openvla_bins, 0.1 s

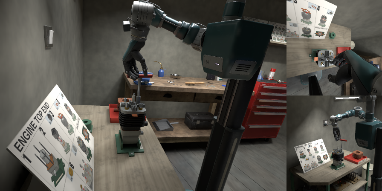R -15 -82 655, 41 88 25, -81 22 55, 38, tips 15 20 125, 21 73 126, 4 73 125, -13 74 122, -28 76 109. Base. Camera 1265, 12 -95 -30

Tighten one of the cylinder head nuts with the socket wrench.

131 122 148 128 124 126 102 128 128 128 128 128 128 128 128 128 128 128 128 128 128 128 128 128 128
